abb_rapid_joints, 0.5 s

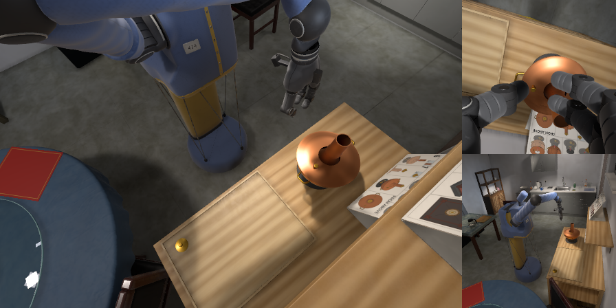R joints 135 21 -108 113 -69 32 82, 655 24 443, 11 6 -99, -19 98 4, 23, tips 0 -23 177, 15 23 178, -15 22 178. Torso joints 699. Base. Camera 869 -348 978, -37 20 -91, 61 79 -8
MoveAbsJ [135.3,21.1,-108.4,112.5,-68.7,31.9,81.7], vmax, fine, tool0;
g_MoveTo 23.2;
Set_thumb [0.0,-23.3,176.5];
Set_index [15.2,22.9,178.2];
Set_middle [-15.2,21.9,178.4];
Set_torso [699.3];
Set_base [0.0,0.0,0.0];

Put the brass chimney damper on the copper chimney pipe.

MoveAbsJ [136.3,34.6,-110.8,124.8,-69.2,29.2,82.2], vmax, fine, tool0;
g_MoveTo 24.0;
Set_thumb [0.0,-23.6,176.6];
Set_middle [-15.2,22.2,178.6];
